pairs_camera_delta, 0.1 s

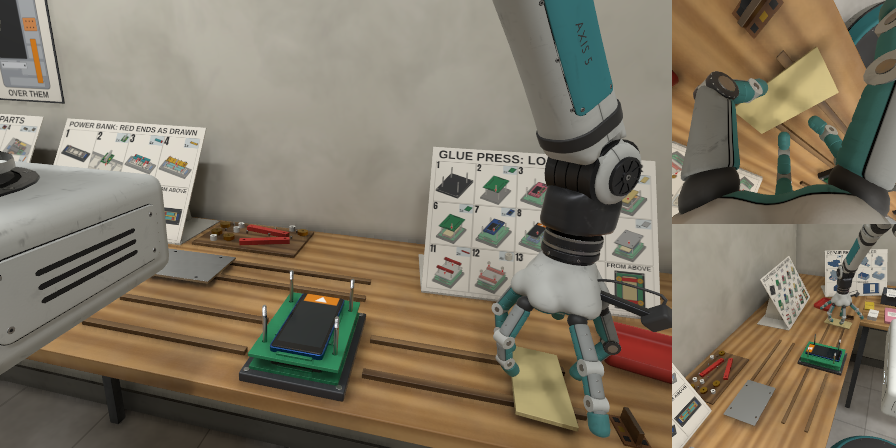R 266 178 501, -5 94 33, -94 -15 30, 69, tips 0 -43 147, 112 -36 129, 25 34 146, -25 34 147, -113 -36 129. Base. Camera 361, 4 -95 -32

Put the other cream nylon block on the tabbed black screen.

position x=+0 y=+0 z=+0 grip=+11 thumb thumb_x=+0 thumb_y=-5 thumb_z=+0 index index_x=+0 index_y=+0 index_z=+0 middle middle_x=+4 middle_y=+5 middle_z=+0 ring ring_x=-4 ring_y=+5 ring_z=+0 little little_x=+0 little_y=+0 little_z=+0 | base forward=+0 left=+0 turn_left=+0.0
